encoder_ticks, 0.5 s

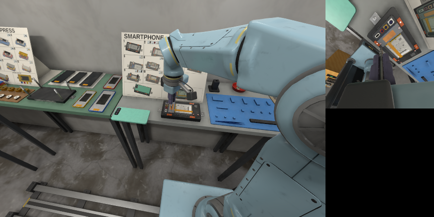R joints -24 4 10 104 -26 86 -49, 382 212 100, 1 0 -100, 85 -53 0, 7. Torso joints 257. Base. Head 8 46. Camera 20 196 426, 69 10 -72, 14 -99 0
1779,2089,2167,3228,1755,3026,1493,7,257,0,0,2048,2140,2571

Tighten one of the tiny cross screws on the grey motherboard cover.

1810,2086,2193,3231,1756,3029,846,0,257,0,0,2048,2139,2571
